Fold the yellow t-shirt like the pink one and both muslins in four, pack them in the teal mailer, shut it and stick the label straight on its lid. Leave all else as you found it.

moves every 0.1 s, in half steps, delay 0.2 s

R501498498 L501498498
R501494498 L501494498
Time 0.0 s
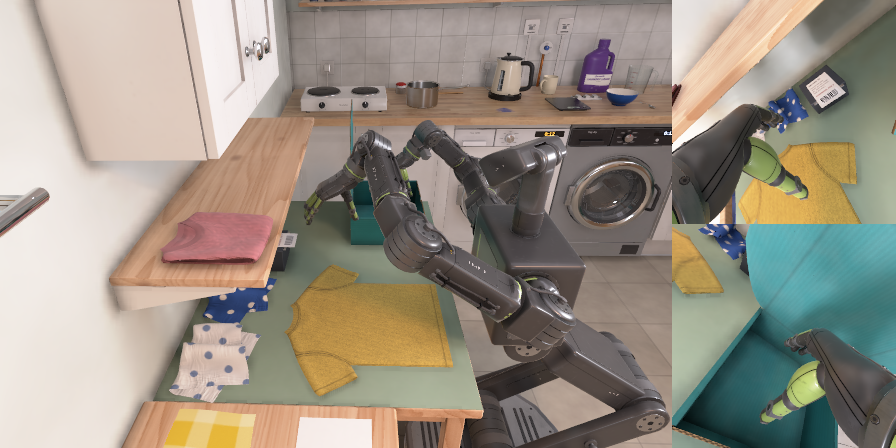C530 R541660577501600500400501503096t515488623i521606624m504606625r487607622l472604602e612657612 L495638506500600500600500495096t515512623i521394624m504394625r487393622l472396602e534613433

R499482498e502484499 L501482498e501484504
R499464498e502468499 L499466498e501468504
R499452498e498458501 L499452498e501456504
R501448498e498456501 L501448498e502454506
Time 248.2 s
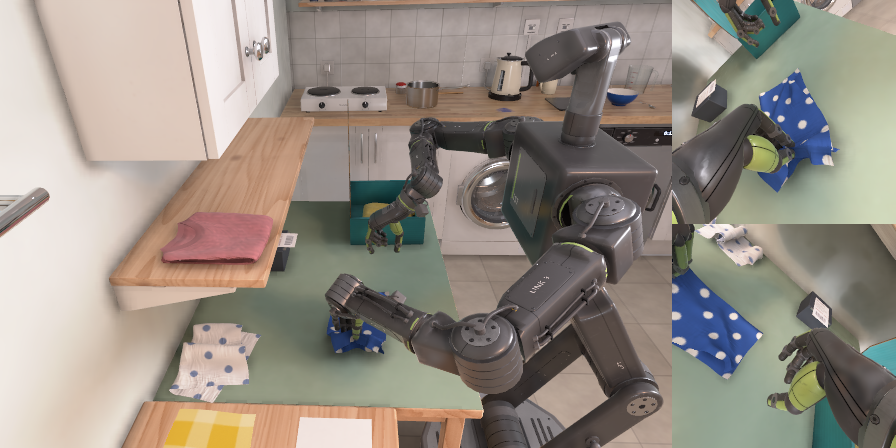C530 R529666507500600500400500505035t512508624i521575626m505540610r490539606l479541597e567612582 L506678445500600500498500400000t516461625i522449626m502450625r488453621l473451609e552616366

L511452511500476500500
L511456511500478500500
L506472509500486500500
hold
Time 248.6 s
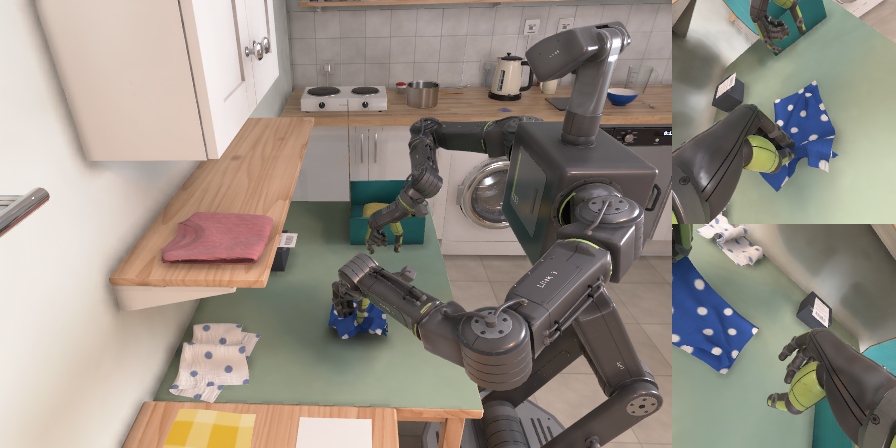C530 R528666507500600500400500505035t512508624i521575626m505540610r490539606l479541597e567611582 L508668448500600500516500401000t516461624i522449626m502450625r488453621l473451609e553609363

L502498499
hold
hold
hold
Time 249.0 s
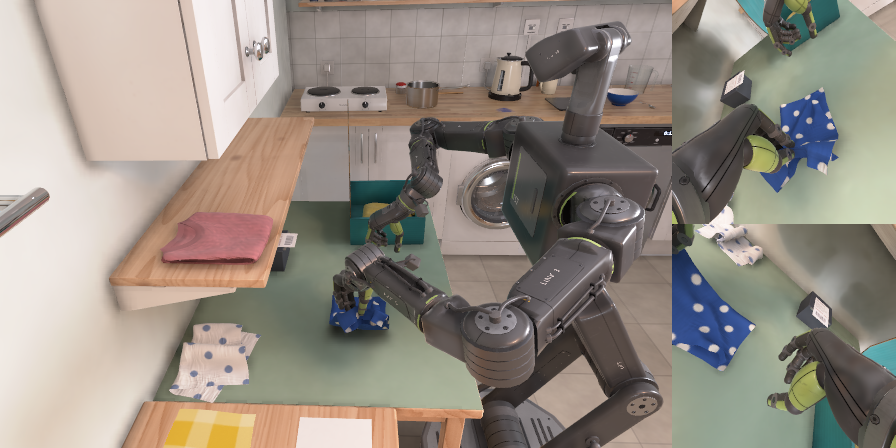C530 R529666507500600500400500505035t512508624i521575626m505540610r490539606l479541597e567612582 L509665449500600500522500402000t515461624i522449626m502450625r488453621l473451609e553608362

hold
L504498499
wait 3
L505478503500486500500
L510458508500472500500
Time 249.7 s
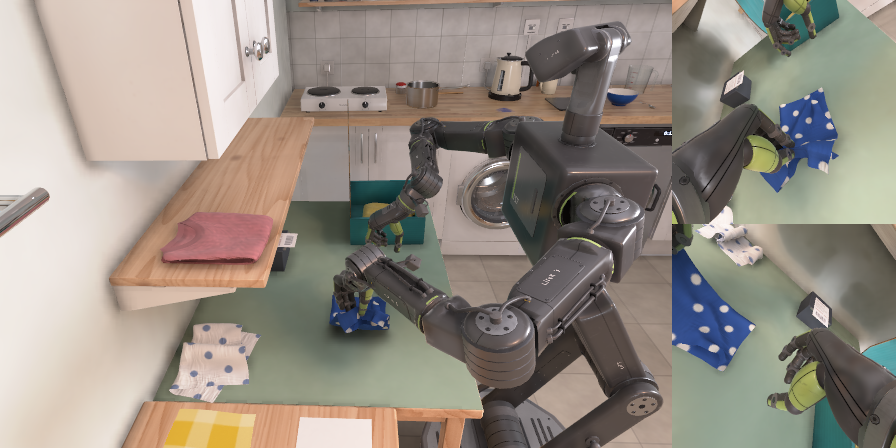C530 R529666507500600500400500505035t512508624i521575626m505540610r490539606l479541597e567611582 L509665449500600500522500402000t515461624i522449626m502450625r488453621l473451609e553608362

L513450509501468502500
L513450509501468502500e502472493
L513450509500468500500e499468496
L512454507500468500500
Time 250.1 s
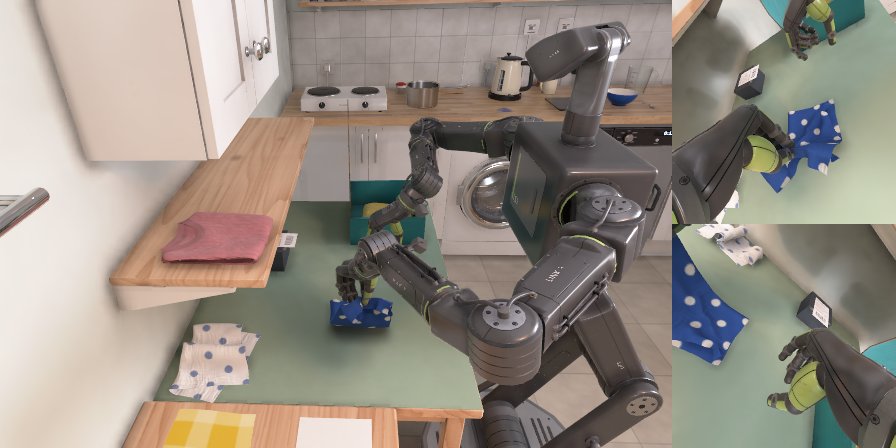C530 R529666507500600500400500505035t512508624i521575626m505540610r490539606l479541597e567611582 L511657450500600500540500408000t515461624i522449626m502450625r488453621l473451609e554604360

L512458505500468500500
L513458503500468500500
L515464500500468500500
L515468500500468500500
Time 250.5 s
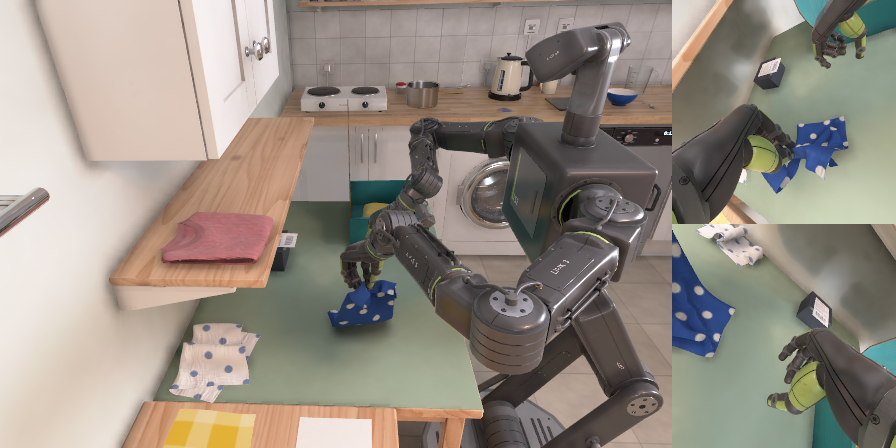C530 R528666507500600500400500505035t512508624i521575626m505540610r490539606l479541597e567612582 L513647451500600500561501420000t515461624i522449626m502450625r488453621l473451609e554598360

L515470500500468500500
L516470498500468500500
L516470498500468500500
L516470498499470498500
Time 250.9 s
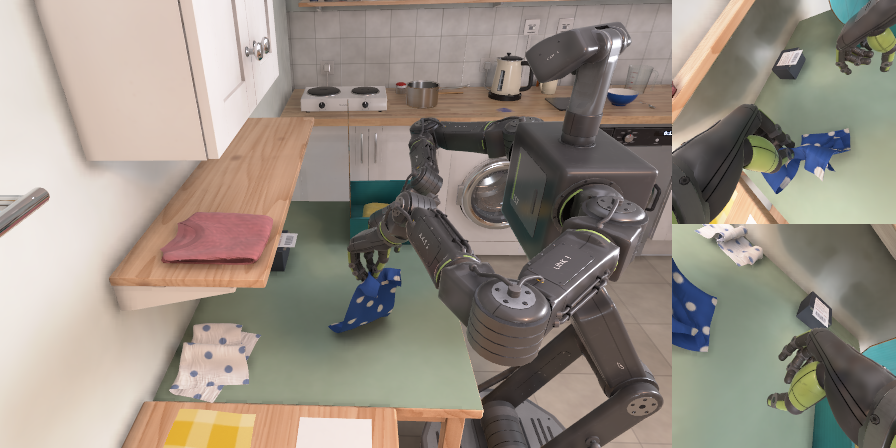C530 R529666507500600500400500505035t512508624i521575626m505540610r490539606l479541597e567612582 L516641451500600501578501437000t515461624i522449626m502450625r488453621l473451609e553595360

L516470498498470499500
L516472498498468501500e486474518
L516478498500468500500
L515482496500468500500
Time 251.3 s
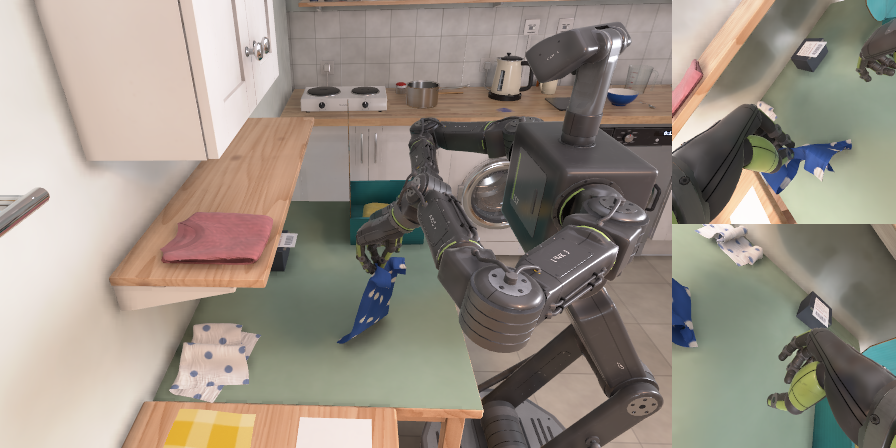C530 R529666507500600500400500505035t512508624i521575626m505540610r490539606l479541597e567612582 L519635450500600500590500457000t515461624i522449626m502450625r488453621l473451609e551592363

L515484496500468500500
L515486496500468500500
L515486496500470500500
L515486496498472501500
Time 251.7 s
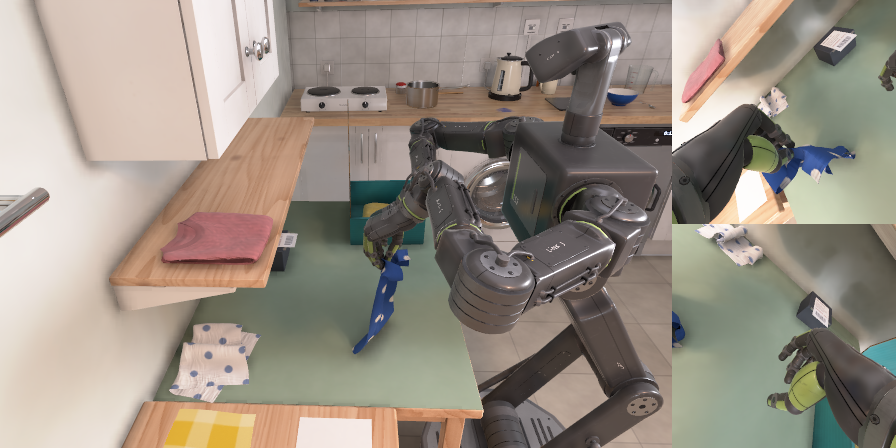C530 R529666507500600500400500505035t512508624i521575626m505540610r490539606l479541597e567612582 L522631450500600500598500480000t515461624i522449626m502450625r488453621l473451609e549588367

L512490497498482501500
hold
hold
hold
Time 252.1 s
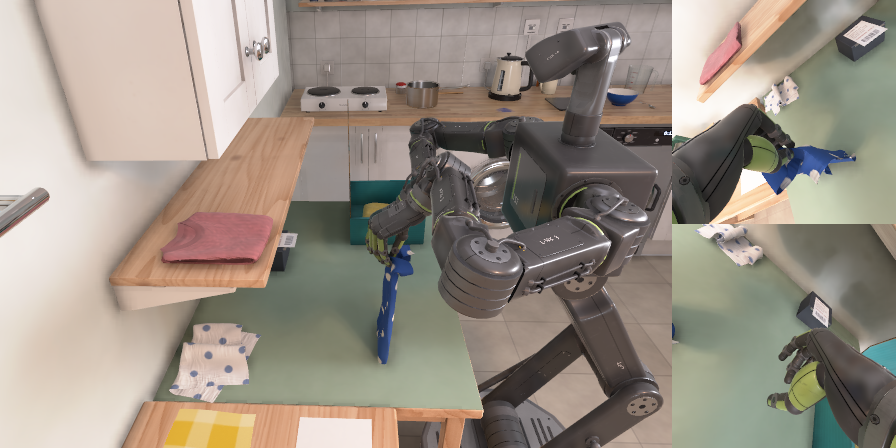C530 R529666507500600500400500505035t512508624i521575626m505540610r490539606l479541597e567612582 L524629449499600500600501496000t514460624i522449626m502450625r488453621l473451609e546585371

hold
hold
hold
hold
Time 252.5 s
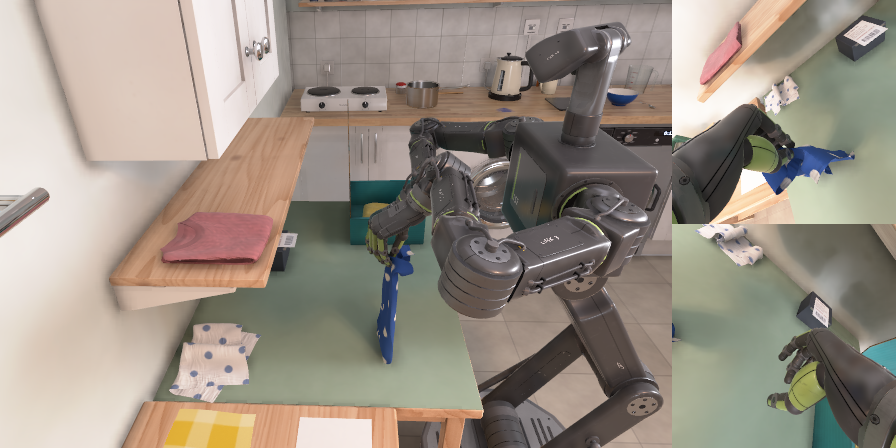C530 R529666507500600500400500505035t512508624i521575626m505540610r490539606l479541597e567612582 L524629449500600500600500496000t514460624i522449626m502450625r488453621l473451609e546585371

hold
hold
hold
hold
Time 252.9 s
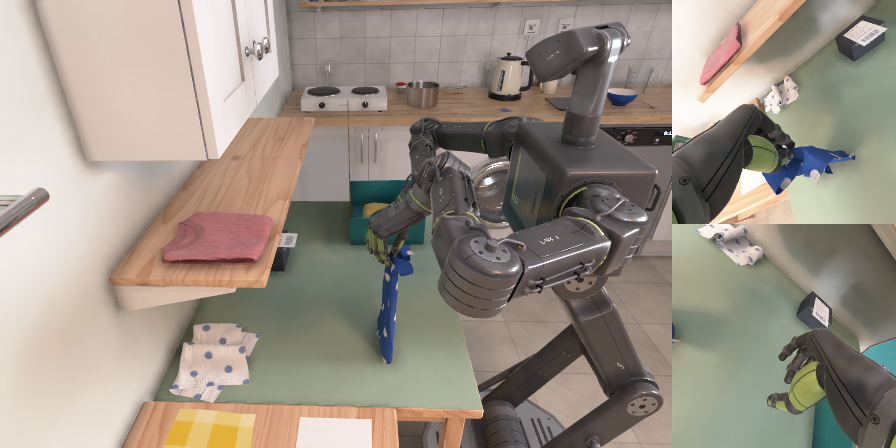C530 R529666507500600500400500505035t512508624i521575626m505540610r490539606l479541597e567612582 L524629449500600500600500496000t514460624i522449626m502450625r488453621l473451609e546585371

hold
hold
hold
hold
